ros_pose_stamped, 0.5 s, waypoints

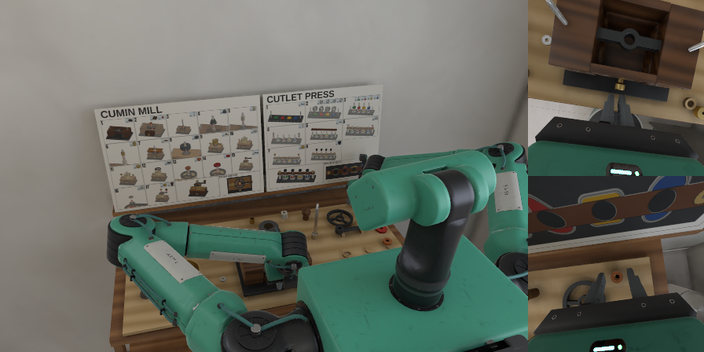R 760 -305 50, 43 0 -90, 0 -100 0, 40. L 449 76 56, 33 -1 -94, -4 -100 0, 8. Camera -290 343 932, 80 -23 -55, -27 -96 0
right_pose: {position: {x: 0.7600, y: -0.3055, z: 0.0502}, orientation: {x: -0.976, y: -0.001, z: -0.218, w: 0.001}}
right_gripper: {position: 0.0404}
left_pose: {position: {x: 0.4492, y: 0.0763, z: 0.0556}, orientation: {x: 0.986, y: -0.019, z: 0.168, w: 0.002}}
left_gripper: {position: 0.0080}

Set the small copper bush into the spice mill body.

right_pose: {position: {x: 0.7598, y: -0.3064, z: 0.0399}, orientation: {x: -0.976, y: -0.006, z: -0.218, w: 0.005}}
right_gripper: {position: 0.0044}
left_pose: {position: {x: 0.4438, y: 0.0766, z: 0.0701}, orientation: {x: 0.985, y: -0.024, z: 0.170, w: 0.000}}
left_gripper: {position: 0.0170}
